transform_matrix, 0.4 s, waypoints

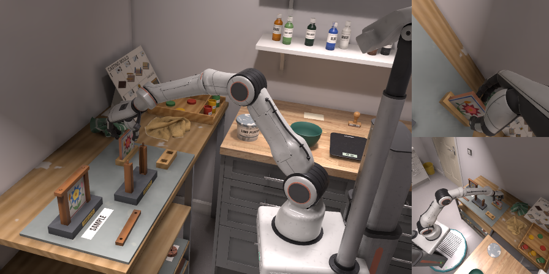R 733 -419 122, -4 -40 -92, 98 -20 4, 53, tips 22 29 177, 33 102 178, 9 104 178, -14 57 94, -30 55 84. Base. Camera 350 1090 981, 3 -87 -48, -100 -6 6
matrix: 0.199 0.979 -0.043 0.733 0.897 -0.199 -0.395 -0.419 -0.396 0.040 -0.917 0.122; gripper: 0.053; thumb: 0.022 0.029 0.177; index: 0.033 0.102 0.178; middle: 0.009 0.104 0.178; ring: -0.014 0.057 0.094; little: -0.030 0.055 0.084
base: 0.000 0.000 0.000

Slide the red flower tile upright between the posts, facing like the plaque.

matrix: 0.199 0.979 -0.042 0.732 0.896 -0.199 -0.397 -0.419 -0.397 0.042 -0.917 0.114; gripper: 0.037; thumb: 0.022 0.036 0.177; index: 0.033 0.092 0.178; middle: 0.009 0.095 0.178
